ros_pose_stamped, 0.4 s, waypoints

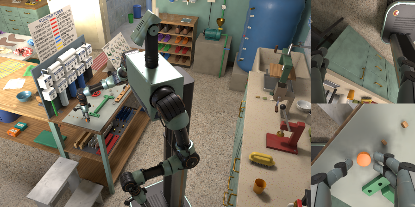R 360 -563 33, 0 0 -100, 7 -100 0, 38, tips 0 -28 145, 12 27 147, -12 27 147. L 223 312 77, -36 17 -92, -5 -99 -16, 126, tips 0 75 145, 12 -74 147, -12 -74 147. Base. Camera 463 940 1293, -32 -71 -62, -91 42 -1
right_pose: {position: {x: 0.3602, y: -0.5632, z: 0.0328}, orientation: {x: -0.999, y: -0.036, z: 0.000, w: 0.001}}
right_gripper: {position: 0.0375}
right_thumb: {thumb_x: 0.0000, thumb_y: -0.0280, thumb_z: 0.1452}
right_index: {index_x: 0.0115, index_y: 0.0267, index_z: 0.1470}
right_middle: {middle_x: -0.0115, middle_y: 0.0267, middle_z: 0.1466}
left_pose: {position: {x: 0.2228, y: 0.3123, z: 0.0769}, orientation: {x: -0.979, y: 0.011, z: 0.186, w: 0.083}}
left_gripper: {position: 0.1261}
left_thumb: {thumb_x: 0.0000, thumb_y: 0.0751, thumb_z: 0.1454}
left_index: {index_x: 0.0115, index_y: -0.0741, index_z: 0.1465}
left_middle: {middle_x: -0.0115, middle_y: -0.0741, middle_z: 0.1465}
base: {forward: 0.0000, left: 0.0000, turn_left: 0.000}

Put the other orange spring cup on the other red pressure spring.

right_pose: {position: {x: 0.3608, y: -0.5628, z: 0.0260}, orientation: {x: -0.999, y: -0.036, z: -0.001, w: 0.000}}
right_gripper: {position: 0.0326}
right_thumb: {thumb_x: 0.0000, thumb_y: -0.0239, thumb_z: 0.1452}
right_index: {index_x: 0.0115, index_y: 0.0217, index_z: 0.1470}
right_middle: {middle_x: -0.0115, middle_y: 0.0227, middle_z: 0.1466}
left_pose: {position: {x: 0.2229, y: 0.3124, z: 0.0768}, orientation: {x: -0.979, y: 0.011, z: 0.186, w: 0.083}}
base: {forward: -0.0001, left: 0.0000, turn_left: 0.000}
